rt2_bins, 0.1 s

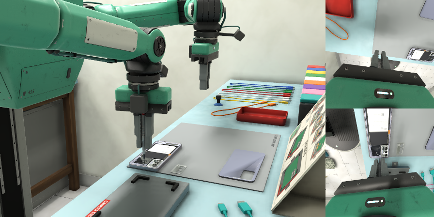R 483 -123 62, 0 0 -100, 99 16 0, 8. L 521 198 131, -1 0 -100, -1 -100 0, 8. Base. Camera 807 -786 337, -38 89 -26, 92 39 0

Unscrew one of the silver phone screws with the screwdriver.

0 128 128 127 128 127 135 255 128 128 128 128 128 128 234 128 128 128
